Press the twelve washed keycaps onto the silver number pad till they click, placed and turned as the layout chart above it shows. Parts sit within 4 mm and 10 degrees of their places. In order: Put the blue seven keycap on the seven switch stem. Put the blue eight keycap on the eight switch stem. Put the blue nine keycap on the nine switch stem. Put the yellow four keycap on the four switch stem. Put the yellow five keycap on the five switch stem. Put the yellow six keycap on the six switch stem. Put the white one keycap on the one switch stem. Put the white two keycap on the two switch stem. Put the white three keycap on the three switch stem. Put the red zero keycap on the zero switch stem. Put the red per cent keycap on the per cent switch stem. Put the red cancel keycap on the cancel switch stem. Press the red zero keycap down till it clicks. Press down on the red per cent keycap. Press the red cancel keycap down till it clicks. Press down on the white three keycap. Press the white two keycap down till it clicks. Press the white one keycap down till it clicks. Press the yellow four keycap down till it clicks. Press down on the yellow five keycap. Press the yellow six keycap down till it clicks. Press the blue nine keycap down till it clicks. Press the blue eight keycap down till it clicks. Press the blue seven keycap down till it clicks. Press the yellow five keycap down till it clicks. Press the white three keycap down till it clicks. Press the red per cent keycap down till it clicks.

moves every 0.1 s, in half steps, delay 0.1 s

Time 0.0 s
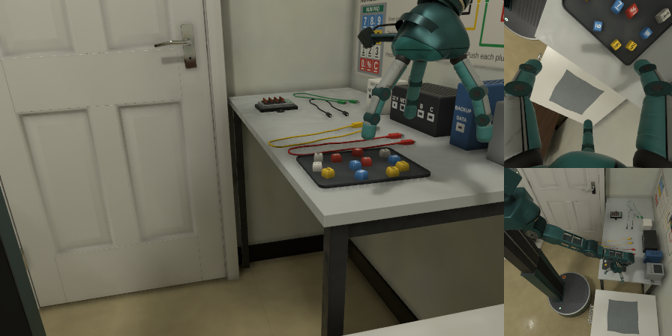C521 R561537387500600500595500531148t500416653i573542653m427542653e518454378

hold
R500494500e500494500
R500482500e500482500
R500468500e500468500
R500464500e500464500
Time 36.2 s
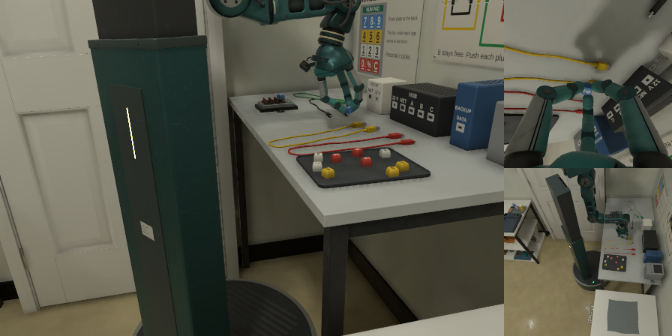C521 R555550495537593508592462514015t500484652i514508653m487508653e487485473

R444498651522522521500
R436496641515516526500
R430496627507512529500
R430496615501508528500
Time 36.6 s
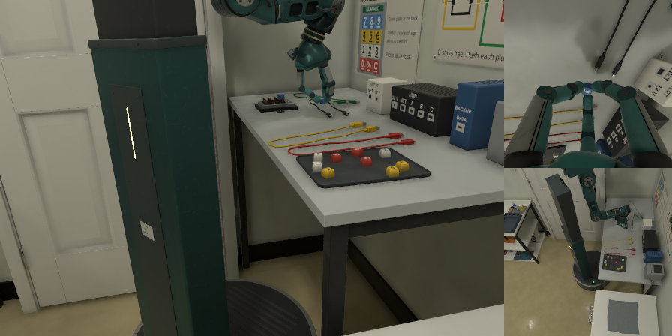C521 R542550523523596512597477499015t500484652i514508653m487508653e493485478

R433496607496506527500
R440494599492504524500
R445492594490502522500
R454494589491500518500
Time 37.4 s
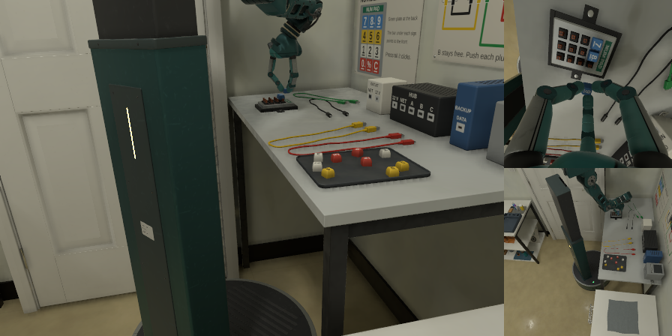C521 R522549558501600500600499496015t500484652i514508653m487508653e504476504

R491514530
R497512517
R499508508500500502500
R501506504
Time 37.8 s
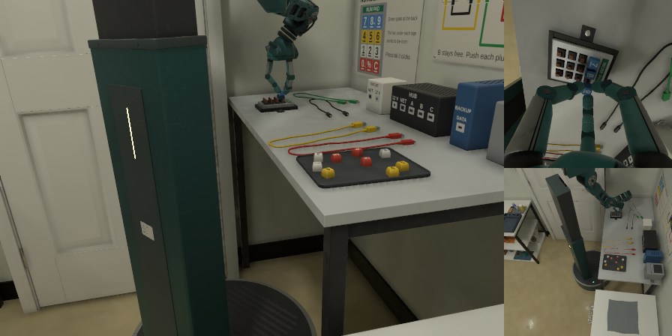C521 R521551563500600500600500496015t500484652i514508653m487508653e506474509

hold
R500506500
R500508500
hold
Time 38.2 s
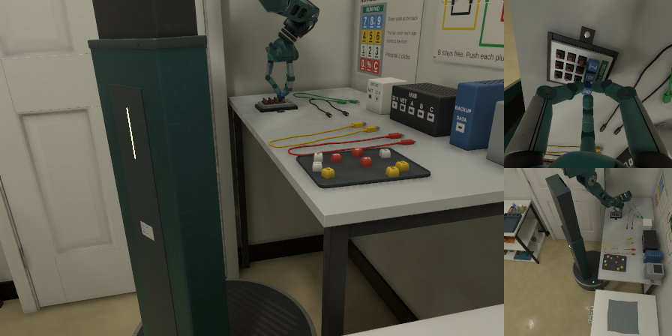C521 R521552563500600500600500496015t500484652i514508653m487508653e506473509

R500504500
hold
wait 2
R500502500t500501500i497498499m502499499
R500504500t500499500i499500500m501500500
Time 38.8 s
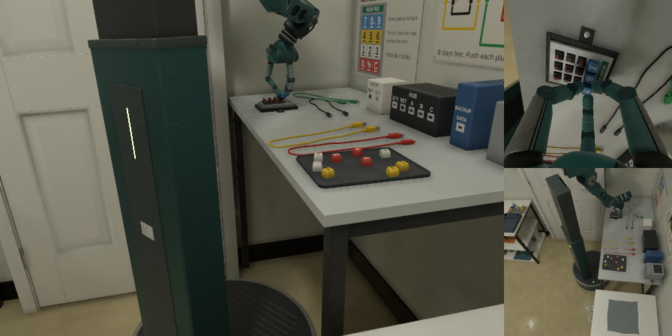C521 R521553563500600500600500496015t500484652i514508653m487508653e507473510

Ri501500500m499501500
Rt500498500i502501500m498501500
Rt500498500m498501500
Rt500501500i500500499m501500500
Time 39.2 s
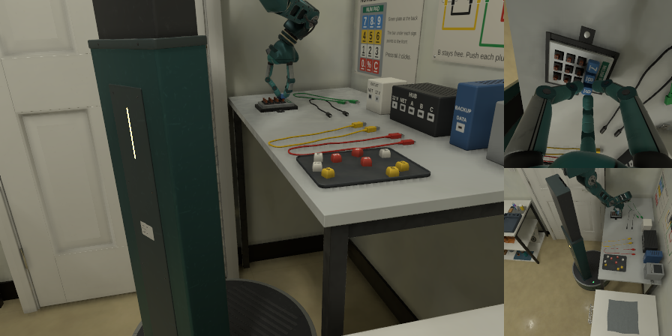C521 R521553563500600500600500496018t500482652i515509653m485509653e507473510

R498492500t500496500i504502500m496502500
R500486498i504502499
R499480496
R502480489502498500500
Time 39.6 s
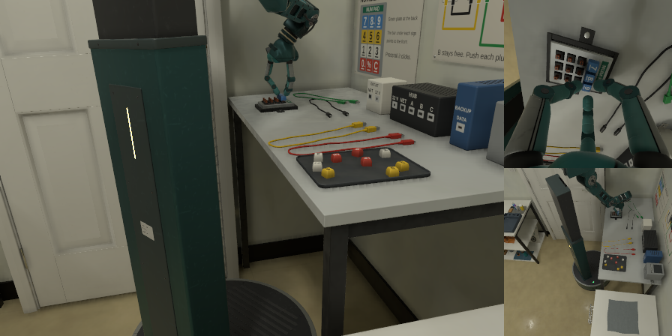C521 R521552563500600500600500496025t500479652i518510653m482510653e506474508

R505482481504494497500
R511488470505490495500
R517496457507486493500
R524502447511482490500
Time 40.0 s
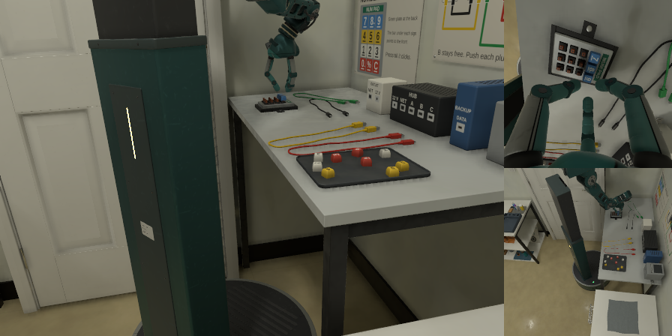C521 R523548559502600503600498501027t500478652i519511652m481511653e503477502

R532506436511476484500
R540508426515470479500
R547508419514466475500
R550506412511462470500
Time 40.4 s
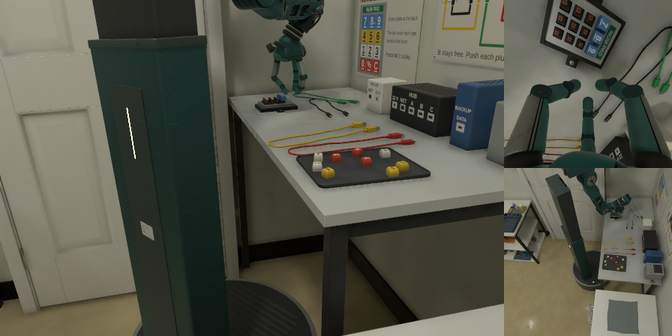C521 R530549545512598514597486518027t500478652i519511652m481511653e498483488

R552504402505456467500
R552504390496450466500
R545502373487444470500
R535502356478440477500
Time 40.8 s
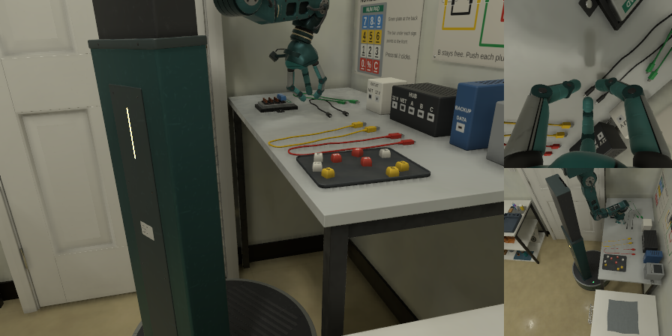C521 R541550524527593523581465547028t500478652i519511652m481511653e488485475

R515500339467442487500
R497498328461444498500
R475494326461452511500
R459492328465460520500
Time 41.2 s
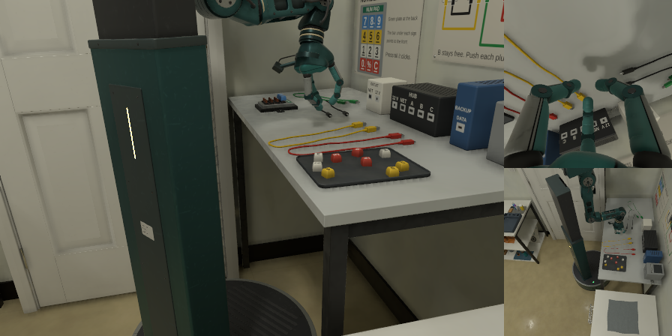C521 R543550491524596515552475582028t500478652i519511652m481511653e477485469

R453492340471466523500
R457492351477468522500
R466494360485468519500
R476498368490468514500
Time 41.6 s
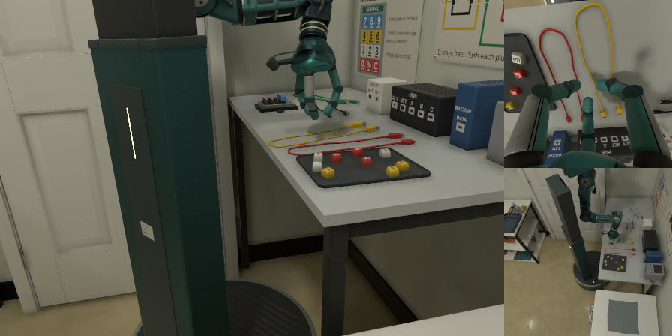C521 R533548459506600502532496595028t500478652i519511652m481511653e469484471

R487500372495464509500
R497500377497462505500
R506500381496462501500
R510502389496464499500
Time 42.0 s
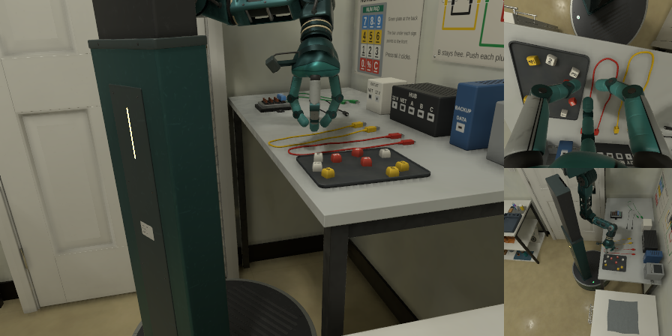C521 R530548433499600502508498600028t500478652i519511652m481511653e473485477

R510508403496468499500
R509518419498472498500
R508532442498480498500
R505540459498486498500
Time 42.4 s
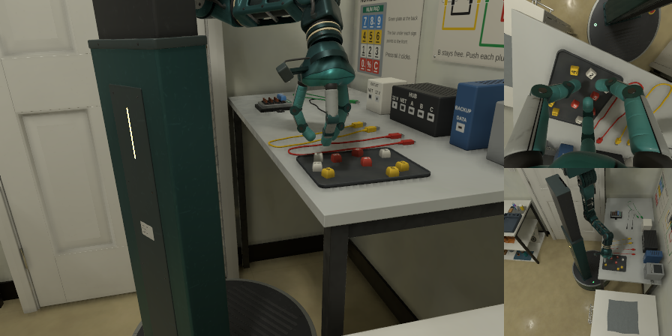C521 R531550415499600501486499599028t500478652i519511652m481511653e480485474

R504532477498492498500
R504520489
hold
hold
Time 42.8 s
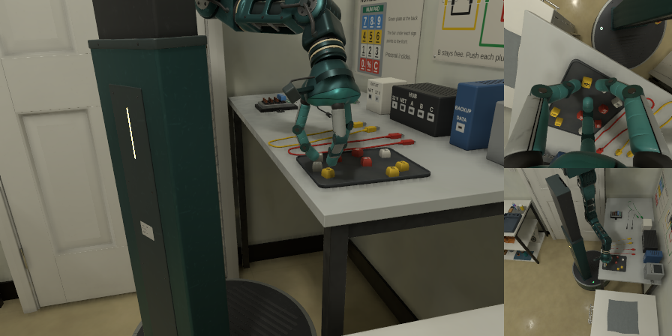C521 R532556410500600500481500598028t500478652i519511652m481511653e482485472

hold
hold
hold
R500514500500498500500
R500528500t500503500i498499500m503498499
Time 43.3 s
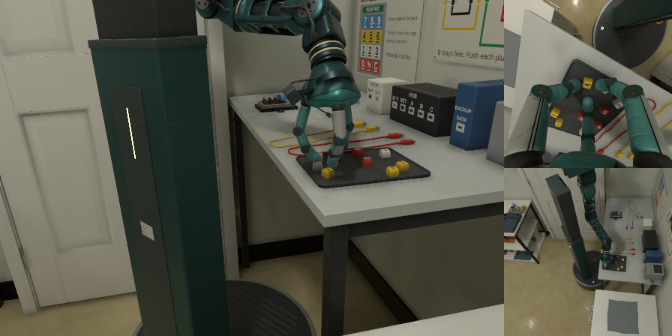C521 R532556410500600500481500598028t500478652i519511652m481511653e482485472

R500530500t500505500i496498500m505497499
R500520500t500505500
R500510500t500505500i496498500m504498500
Rt500505500i496498500m504498500
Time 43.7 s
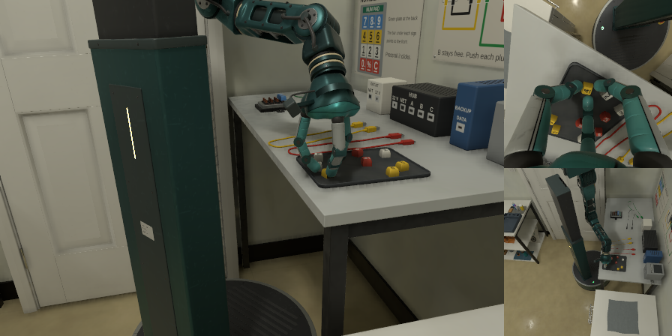C521 R532562410500600500481500598019t500483652i516509652m485509652e483485472

Rt500505500i496498500m504498500
Rt500501499i498499499m502499499
Rt500503498i495497497m504498497
hold
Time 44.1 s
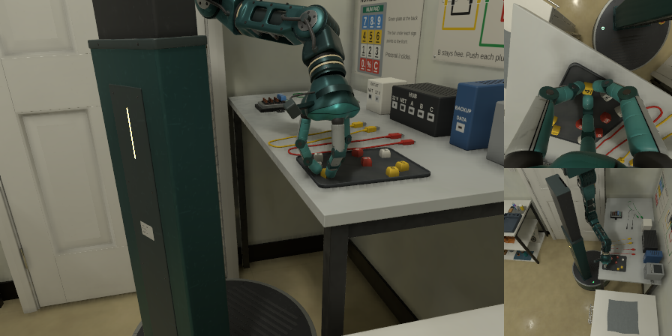C521 R532562410500600500481500598015t500485653i515509653m487508653e483485472

R500498500i496498498
R500482500
R500466500m503498499
R500450502
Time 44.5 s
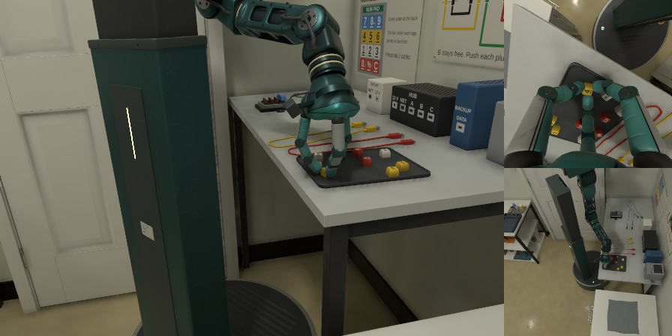C521 R532560410500600500481500598015t500485652i515508652m487508652e482485472

R501446504500498500500
R502452510
R503464518500496500500
R505480530502494500500
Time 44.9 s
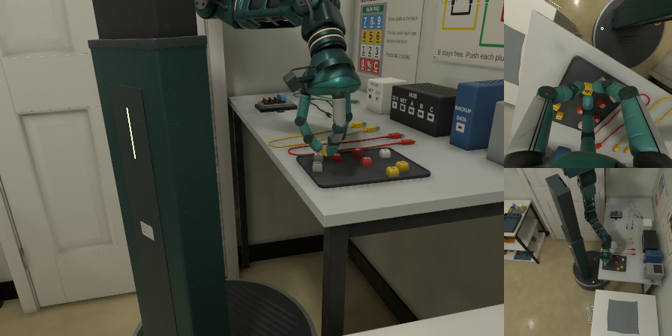C521 R532550412500600500480500598015t500485652i515508652m487508652e480485474

R507492543502490500500
R510500561500486500500
R515500575500484500500
R517500588500480500500
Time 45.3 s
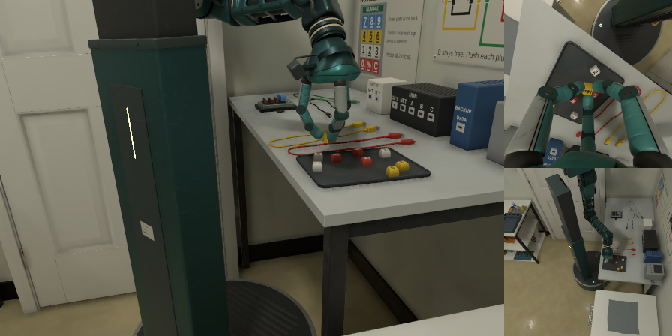C521 R534548422500600500472500596015t500485652i515508652m487508652e474485477

R519500598502478500500
R520502608502476500500
R521502612502476500500
R522500616502474500500
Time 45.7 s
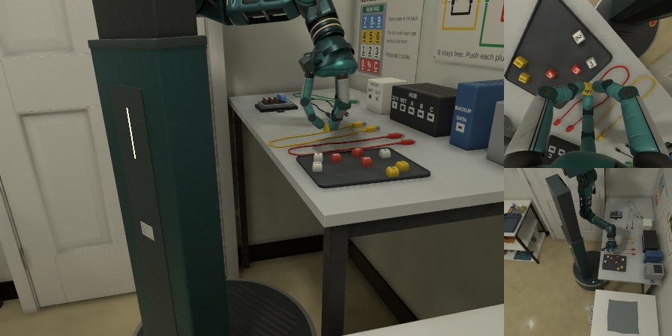C521 R538548442500600499457501590015t500485652i515508652m487508652e466484475

R522500618502474500500
R519500623502474500500
R516502629502474502500
R513500636502474502500
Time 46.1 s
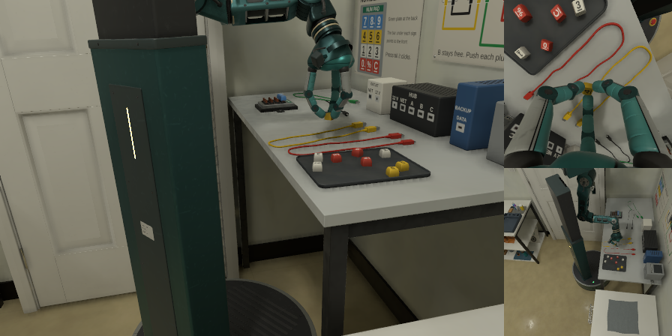C521 R542548467500600499441501581015t500485652i515508652m487508652e468484467

R508500643504474501500
R501500650504474499500
R493502653502474502500
R485500653502474502500
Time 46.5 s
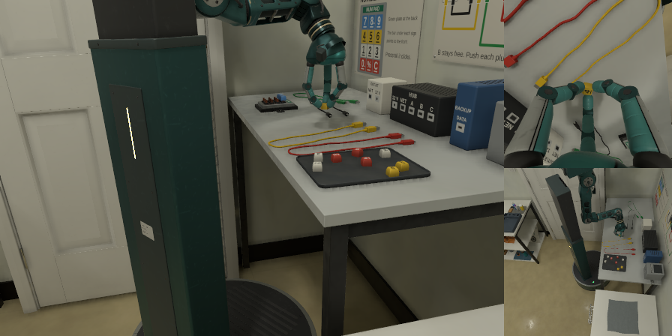C521 R543548496501600499427501569015t500485652i515508652m487508652e480485468

R480500647502474502500
R472500637502474502500
R468500625502476502500
R464498610502476502500
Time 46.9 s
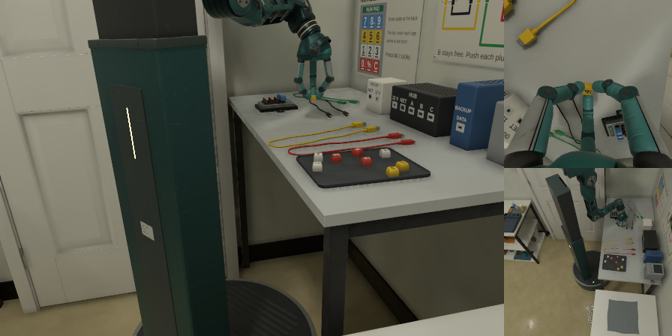C521 R538548525501600499416501554015t500485652i515508652m487508652e489485481

R462498598502474502500
R460500586502474502500
R460500578502474502500
R459500572502474502500
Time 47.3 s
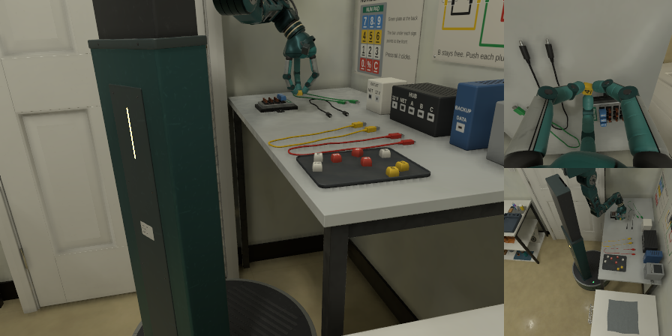C521 R530548544500600500408500538015t500485652i515508652m487508652e490483491

R459500570500474500500
R459500568500476500500
R460498566502476500500
R465498557502478502500
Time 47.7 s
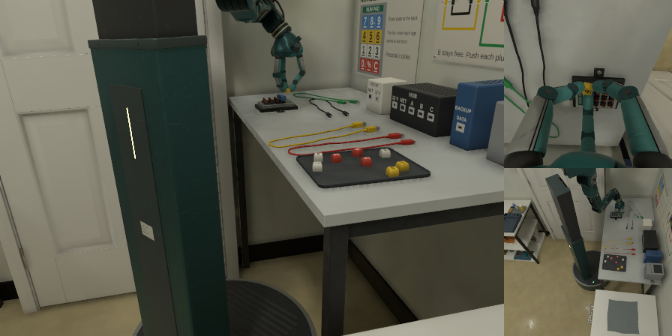C521 R522548558500600500402501521015t500485652i515508652m487508652e489480500

R470500550500482502500
R474504541500486502500
R479508534500488500500
R486512523500492500500
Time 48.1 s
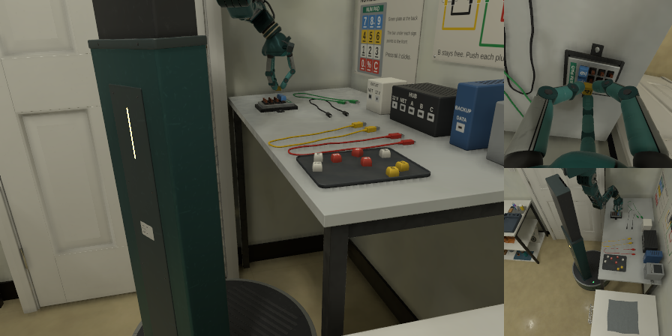C521 R516548568500600500400500509015t500485652i515508652m487508652e488478506

R492516513502494500500
R495514507
R498510502
R500504502
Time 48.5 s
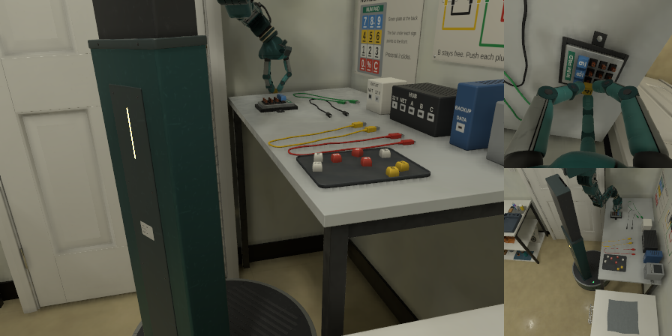C521 R514551571500600500400500505015t500485652i515508652m487508652e488477508

R500504502
R500506500
R500506500
R500504500
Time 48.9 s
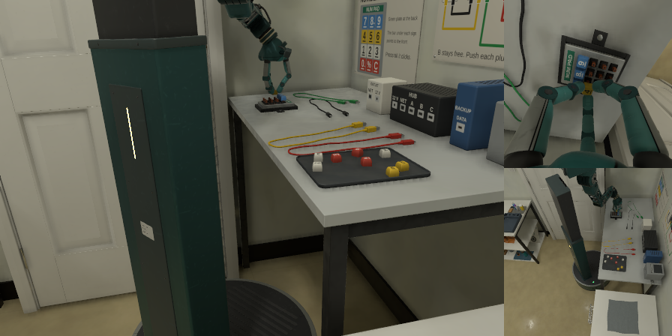C521 R514552571500600500400500505015t500485652i515508652m487508652e488477509

R500502500
hold
hold
R502502498
Rt500502499i497498499m502499499
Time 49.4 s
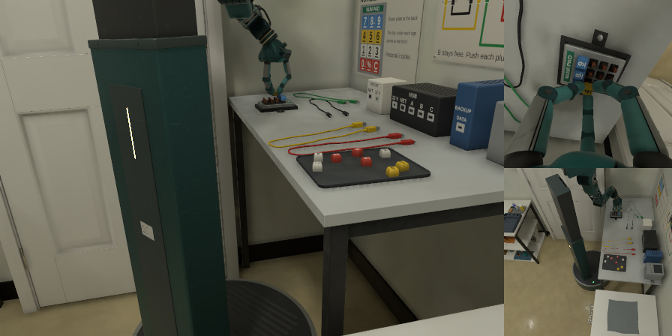C521 R514553571500600500400500505015t500485652i515508652m487508652e488477509

R502502498t500501500i499499500m501500500
R502504500t500499500i501500500m499500500
Rt500498500i501501500m499501500
Rt500497500i502501500m498501500
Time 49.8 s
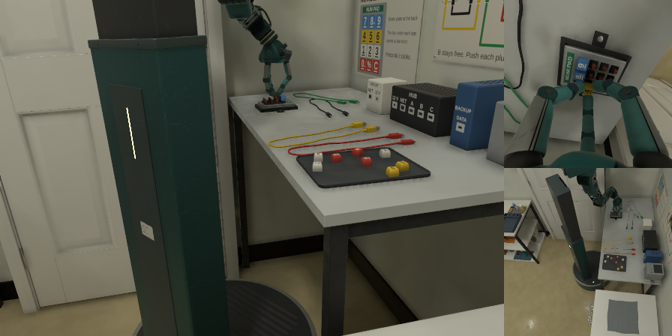C521 R514554571500600500400500505017t500484652i516509653m486508652e488477509

Rt500497500i502501500m498501500
R500498500m498501500
R500492500t500495500i502501500m497502500
R500486498
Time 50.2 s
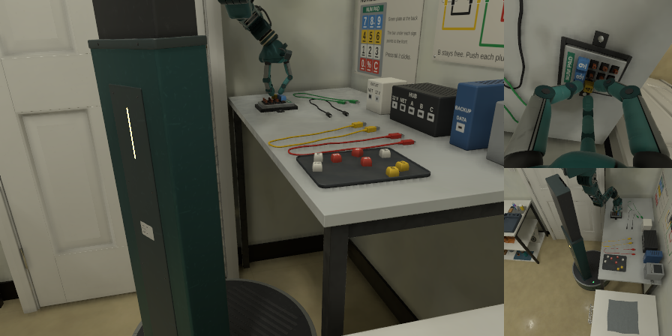C521 R514553571500600500400500505022t500481652i518510653m484509652e488477509

R501480494t500496500
R504478487500502500500t500499500
R510480474500508500500
R513486459500512500500
